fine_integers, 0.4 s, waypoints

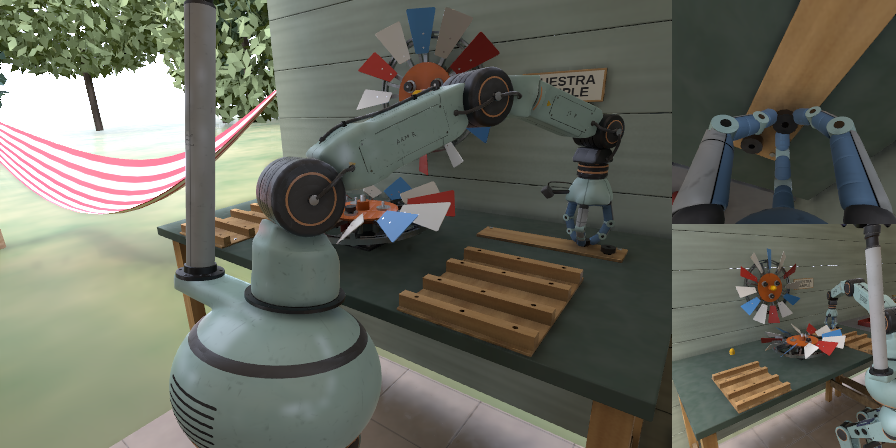R 590 -291 22, 0 1 -100, 100 -1 0, 21, tips 0 -17 145, 16 11 146, -17 8 146. Base. Camera -472 -474 390, 70 64 -31, 66 -75 -6
59019,-29101,2181,-22295,-22104,-88,2094,0,-1725,14510,1554,1107,14643,-1744,774,14576,0,0,0

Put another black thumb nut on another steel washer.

59019,-29101,4181,-22295,-22106,-89,628,0,162,13513,-1132,-808,12644,1167,-413,12777,-14,24,0
